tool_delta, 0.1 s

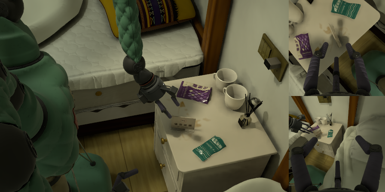R 3 829 425, 74 31 59, 67 -42 -62, 102. L 96 992 847, 54 84 -11, -14 -4 -99, 54. Camera 1597, 0 74 68, 100 0 0

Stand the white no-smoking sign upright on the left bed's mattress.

R500500500500500500500 L500498537500500500500
